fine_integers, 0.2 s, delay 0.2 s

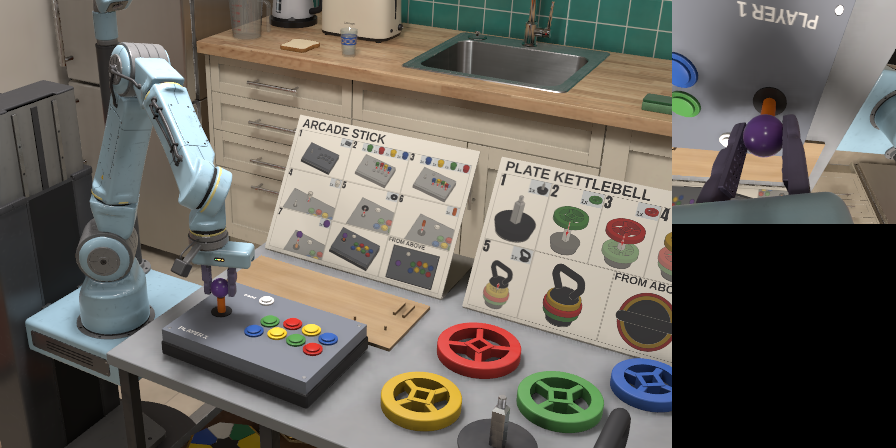R 427 -115 106, 0 0 -100, -94 -35 0, 32. Camera 1314 -1195 912, -45 77 -44, 86 51 1
42655,-11454,10641,25768,-17928,-4,3229

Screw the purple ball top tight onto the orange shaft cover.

42792,-10194,10535,16405,-26773,-23,2349
